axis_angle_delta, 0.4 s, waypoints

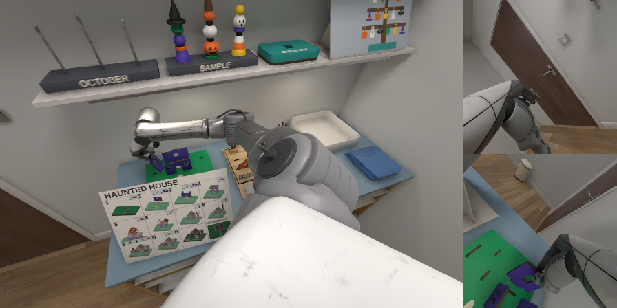R 707 -339 947, 3 -30 -95, 64 73 -21, 0, tips 17 43 134, 18 58 135, 7 49 68, -11 46 60. L 520 354 1042, 46 0 -89, -89 0 -46, 104, tips 9 10 133, 25 -112 135, 6 -113 135, -11 -113 131. Base. Head -58 47. Camera 97 -68 1570, 36 -58 -73, -85 -53 0

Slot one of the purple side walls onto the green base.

right position: 0.7 -1.8 -2.6; rotation: 0.03 0.24 0.97 4.0; thumb: 0.2 2.9 -1.4; index: 0.6 -3.0 -1.6; middle: 0.0 0.0 0.0; ring: 0.0 -0.1 0.1
left position: 0.0 0.0 0.0
base: 0.0 0.0 0.0
